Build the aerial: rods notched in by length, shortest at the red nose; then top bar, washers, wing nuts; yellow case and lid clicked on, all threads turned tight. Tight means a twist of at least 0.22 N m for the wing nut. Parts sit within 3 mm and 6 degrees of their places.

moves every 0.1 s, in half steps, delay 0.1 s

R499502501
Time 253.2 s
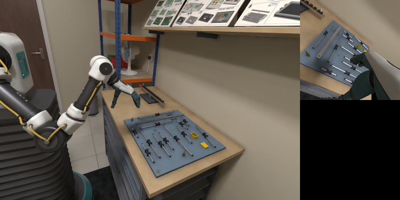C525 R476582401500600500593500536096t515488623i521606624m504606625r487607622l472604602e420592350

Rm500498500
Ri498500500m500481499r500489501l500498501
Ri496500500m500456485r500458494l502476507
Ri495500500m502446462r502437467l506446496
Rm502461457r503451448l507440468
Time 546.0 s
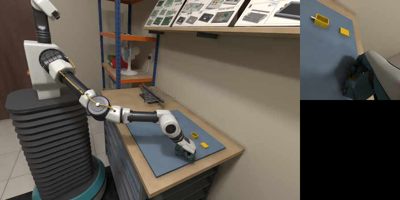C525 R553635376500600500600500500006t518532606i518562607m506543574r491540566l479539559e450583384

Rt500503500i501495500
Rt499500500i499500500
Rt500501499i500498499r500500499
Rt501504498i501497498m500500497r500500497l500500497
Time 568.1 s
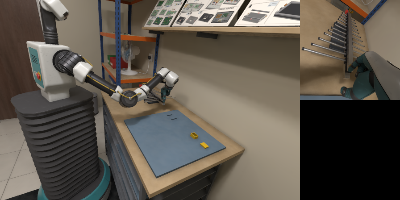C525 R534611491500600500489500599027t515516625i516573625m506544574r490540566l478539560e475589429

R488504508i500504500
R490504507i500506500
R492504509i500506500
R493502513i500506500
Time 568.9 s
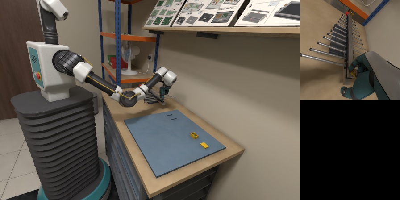C525 R531611495499600500489500599029t515516625i516577625m506544574r490540566l478539560e474590432

R506502508
R509502508
R509502508i499502501
Ri499500501
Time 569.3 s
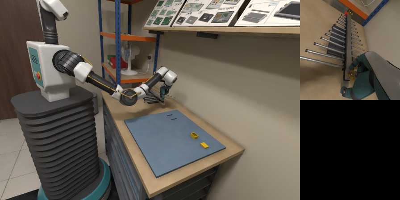C525 R533611498499600500489500599031t515516625i516580625m506544574r490540566l478539560e474590436

hold
R501502496i499498500
Ri499497500
Ri499496499
R503502497
R508502497i500495499
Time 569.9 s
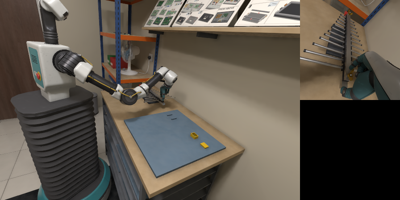C525 R533611498499600500489500599031t515516625i515580626m506544574r490540566l478539560e474589437

R513500498
R513500498i500495500
R513502495i500495500
R514502494i500495500
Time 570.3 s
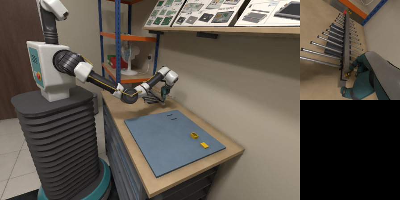C525 R535611499499600500489500599030t515516625i515579625m506544574r490540566l478539560e475588439

R514502494
R511502491i500495499
R510500490i500495499
R509500487
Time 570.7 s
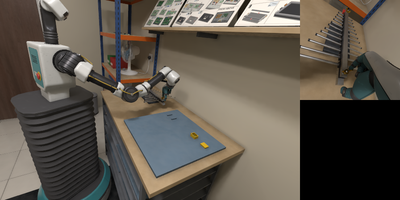C525 R537611498499600500489500599029t515516625i515578625m506544574r490540566l478539560e476586440

R509502487
R508502486
R507502484
R505502483
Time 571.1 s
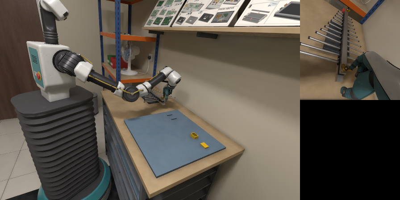C525 R539611496499600500489500599029t515516625i515577625m506544574r490540566l478539560e476585439

R501502482i500497500
R498502482
R497502483
R495502485
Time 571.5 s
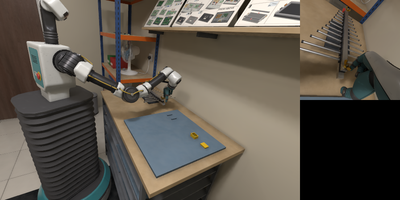C525 R539611494499600500489500599030t515516625i514578625m506544574r490540566l478539560e477585437

R492502485
R491504483
R490504485i501495500
R488504489
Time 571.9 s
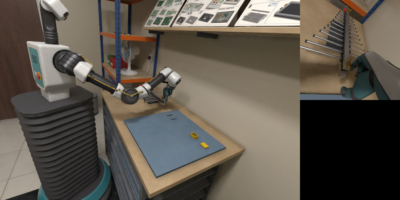C525 R538611492500600500489500599030t515516625i514578625m506544574r490540566l478539560e476586434

R487502491
R486502492
R483504495
R484504499
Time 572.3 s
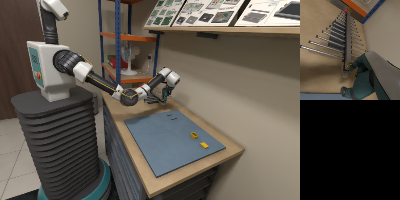C525 R536611491500600500489500599028t515516625i514575625m506544574r490540566l478539560e476588430

R485504502i502500500
R485504502
R485504505i501503501
R488504508i501504501
